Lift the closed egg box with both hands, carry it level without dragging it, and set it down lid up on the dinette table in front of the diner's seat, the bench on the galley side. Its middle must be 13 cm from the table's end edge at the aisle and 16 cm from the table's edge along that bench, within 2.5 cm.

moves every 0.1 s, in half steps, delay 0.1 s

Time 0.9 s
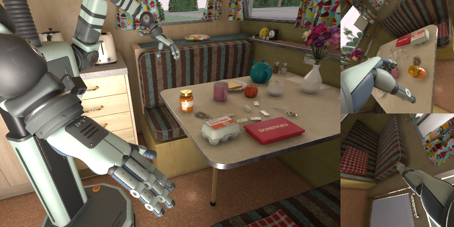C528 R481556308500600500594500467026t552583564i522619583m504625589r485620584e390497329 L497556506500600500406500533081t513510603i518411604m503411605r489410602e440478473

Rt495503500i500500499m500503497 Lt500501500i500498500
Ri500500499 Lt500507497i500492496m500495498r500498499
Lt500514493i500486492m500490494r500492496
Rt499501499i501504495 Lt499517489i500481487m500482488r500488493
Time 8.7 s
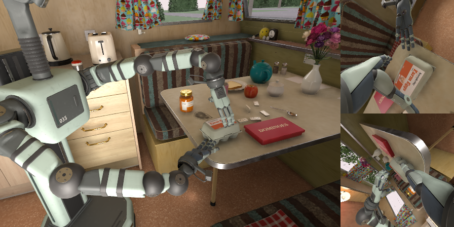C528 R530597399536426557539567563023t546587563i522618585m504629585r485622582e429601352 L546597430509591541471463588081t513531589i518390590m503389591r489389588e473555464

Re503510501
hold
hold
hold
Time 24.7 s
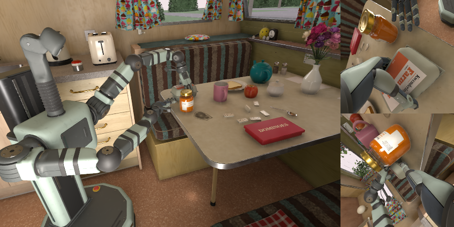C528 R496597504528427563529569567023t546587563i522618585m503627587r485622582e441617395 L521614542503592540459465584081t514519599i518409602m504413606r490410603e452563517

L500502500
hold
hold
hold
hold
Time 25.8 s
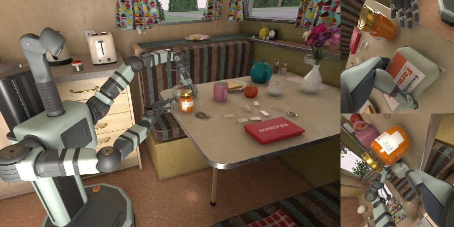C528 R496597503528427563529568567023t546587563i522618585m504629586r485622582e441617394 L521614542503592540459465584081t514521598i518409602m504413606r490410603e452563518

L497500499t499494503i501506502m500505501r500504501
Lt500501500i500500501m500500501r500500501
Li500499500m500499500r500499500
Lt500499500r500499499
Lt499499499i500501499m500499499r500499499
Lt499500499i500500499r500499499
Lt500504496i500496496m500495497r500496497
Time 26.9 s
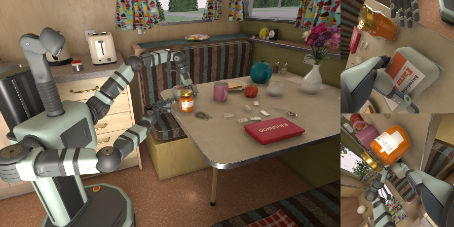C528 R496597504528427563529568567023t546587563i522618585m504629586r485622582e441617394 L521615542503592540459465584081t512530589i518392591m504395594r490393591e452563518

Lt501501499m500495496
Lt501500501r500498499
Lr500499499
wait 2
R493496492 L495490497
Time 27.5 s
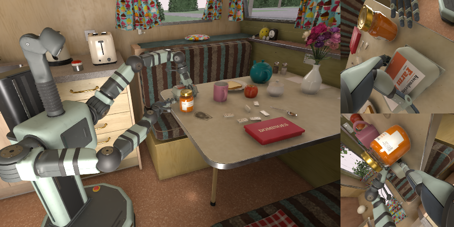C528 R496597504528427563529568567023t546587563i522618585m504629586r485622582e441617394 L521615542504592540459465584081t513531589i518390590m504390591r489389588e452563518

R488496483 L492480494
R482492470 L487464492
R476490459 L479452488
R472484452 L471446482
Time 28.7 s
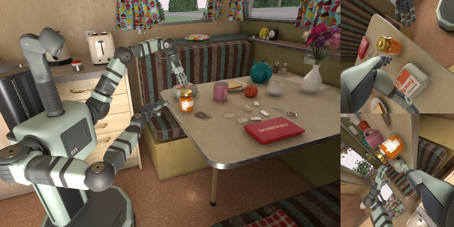C528 R485591485528427563529569567023t546587563i522618585m504629586r485622582e441615372 L509595535504592540459465584081t513531589i518390590m504390591r489389588e441551513

hold
hold
hold
hold
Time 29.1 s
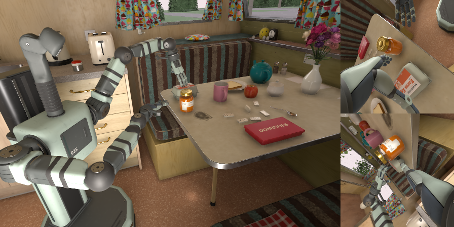C528 R485591485528427563529568567023t546587563i522618585m504629586r485622582e441615372 L509595535504592540459465584081t513531589i518390590m504390591r489389588e441551513

hold
hold
hold
hold
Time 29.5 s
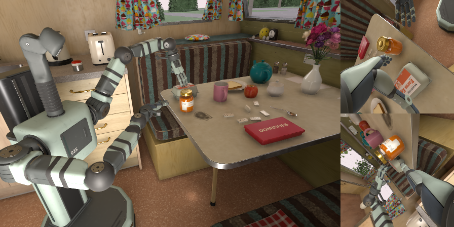C528 R485591485528427563529568567023t546587563i522618585m504629586r485622582e441615372 L509595535504592540459465584081t513531589i518390590m504390591r489389588e441551513

done
